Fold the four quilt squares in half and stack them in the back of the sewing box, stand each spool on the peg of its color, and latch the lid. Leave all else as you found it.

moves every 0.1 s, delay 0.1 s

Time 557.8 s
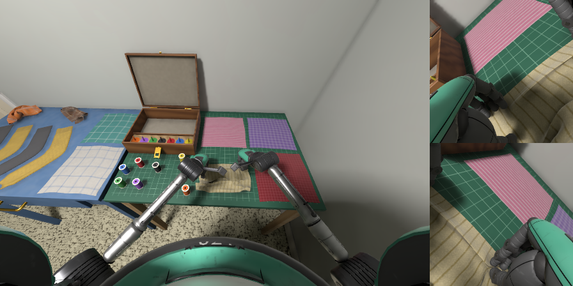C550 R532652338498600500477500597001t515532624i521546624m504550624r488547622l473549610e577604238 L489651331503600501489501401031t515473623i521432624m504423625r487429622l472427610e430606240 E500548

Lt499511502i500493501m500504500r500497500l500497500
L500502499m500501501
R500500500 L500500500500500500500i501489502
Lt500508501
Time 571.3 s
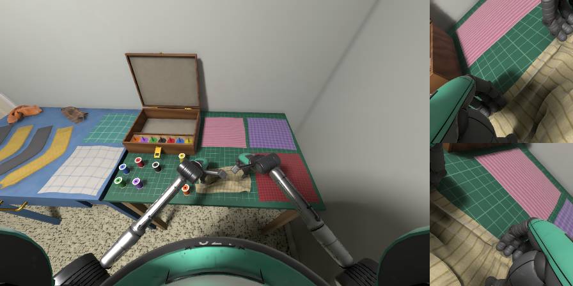C550 R531652331497600492476507597039t515519624i521574625m504574624r487575622l472576609e578604237 L490651326503600493487494401037t515478624i521426624m504426624r488427622l472426609e430606240 E500548

R501502507 L500501509i500498501
R501502507 L500501509500501500500
R502502508 L500501510500502500500i500495501
R502502510i501503500 L501502511i500494501m500497502
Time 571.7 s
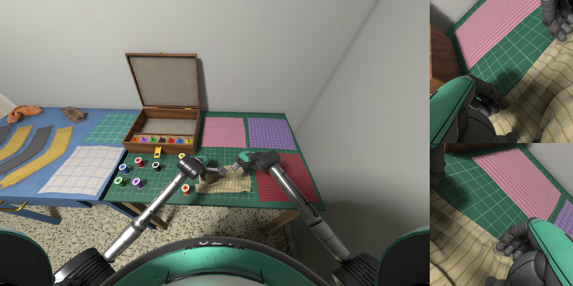C550 R532651333497600492476507597040t515519624i521575626m504574625r487575622l472576609e577604239 L490651328502600493485493401037t515480625i521429625m504427624r488425622l472423609e431606242 E500548

R502502510 L501502512500501500500i500494501
R502501510 L501501512500501500500i500493501m499496502
R502502511i500502500 L500501512499501500500i500493501m499495502
R501502511i499500499 L501502512499501500500m499494502
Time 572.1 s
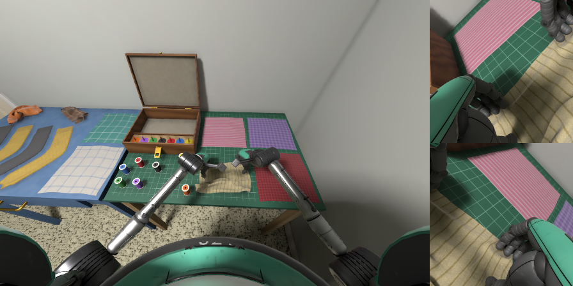C550 R532651337497600492476507597041t515519624i522577626m504574625r487575622l472576609e577604243 L490651333502600493483493402038t515481625i521427625m504428625r488425622l472423609e432606246 E500548

R501501510i499499500 L501502513500502500500m500494501
R501502510m500506502 L501502512
R502502510i500498500 L501501512500501500500m500493501
R502502509 L501501511i500495500
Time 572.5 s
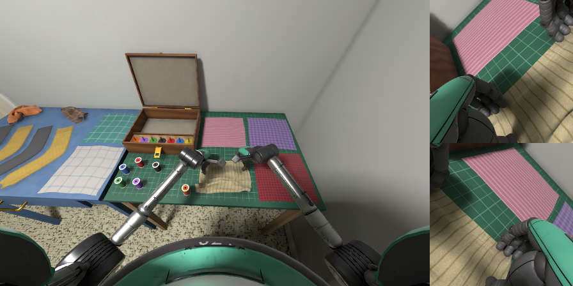C550 R533651341497600491476508597040t515519624i521575625m504573625r487575622l472576609e576604245 L491651337502600493481493402039t515481625i521426626m504427625r488425622l472423609e433605249 E500548

R502502509 L501501511500501500500
R502501509m500507502 L501502511
R502501509 L501501510500501500500
R502502509m500508502 L501501510i501499500
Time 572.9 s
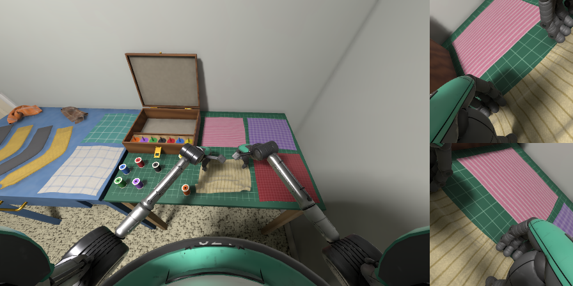C550 R533651344497600491476508597039t515519624i521574625m504573625r487575622l472576609e575603248 L491651341502600493480493402041t515481625i521423625m504425625r488425622l472423609e434604252 E500548

R502502509 L502501510500501500500
R502502508m499508502 L502501510i500501500m500496501
R502502509 L502501510500501500500i500501500
R502502509 L502501510500502500500i500502500
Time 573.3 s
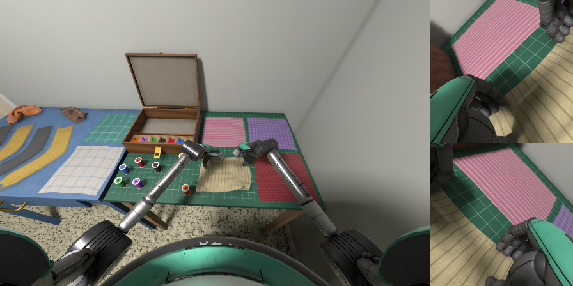C550 R534651347497600492476507597040t515519624i521574625m504574625r487575622l472576609e575602251 L492651345502600493478494403042t515481625i521423625m504425625r488425622l472423609e436603256 E500548

R502502508 L502502510i500502500
R502502508 L502502510
R503501508 L502501509499501499500
R503502507 L501501508m500496502
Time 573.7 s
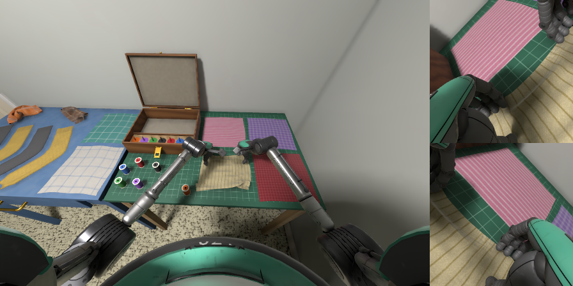C550 R534651351497600492476507597040t515519624i521574625m504574625r487575622l472576609e574602254 L493651349502600493476493403040t515481625i521427625m504426625r488425622l472423609e437602259 E500548

R502502506 L501501506500501500500m500496502
R501502505 L501502504
L501502503
Lm500494502
